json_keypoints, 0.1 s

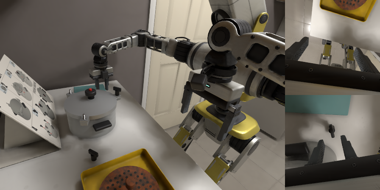R 394 -432 95, -1 1 -100, -99 -13 1, 40. L 320 130 254, 0 0 -100, 0 -100 0, 110. Base. Camera 638 317 501, -49 -72 -49, -85 52 7
{"right": {"points": [395.3, -432.9, 215.1, 424.1, -428.5, 94.9, 364.8, -436.0, 95.3]}, "left": {"points": [319.7, 129.9, 374.3, 320.0, 64.8, 254.3, 319.9, 194.8, 254.2]}, "base": [0.0, 0.0, 0.000]}

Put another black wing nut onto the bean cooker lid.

{"right": {"points": [395.7, -436.8, 189.2, 425.3, -433.4, 69.2, 365.9, -440.2, 69.3]}, "left": {"points": [319.7, 130.0, 374.3, 319.9, 65.0, 254.3, 319.9, 195.0, 254.3]}, "base": [0.1, 0.0, 0.000]}
